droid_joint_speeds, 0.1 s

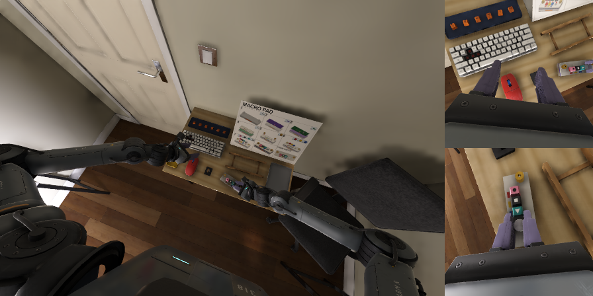R joints 47 37 -106 96 -12 -15 -133, 342 -20 49, 15 61 -78, 97 -24 0, 19. L joints 31 74 -71 125 -21 -32 -104, 405 250 201, 51 -29 -81, -50 -87 0, 60. Torso joints 635. Base. Camera 213 19 902, 34 12 -93, 34 -94 0

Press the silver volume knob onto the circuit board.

[-0.04, -0.04, -0.01, -0.09, 0.04, 0.04, -0.03, 1.00, 0.00, 0.01, 0.00, 0.00, 0.00, 0.00, 0.00, 0.36, -0.001, 0.000, 0.000, 0.00]
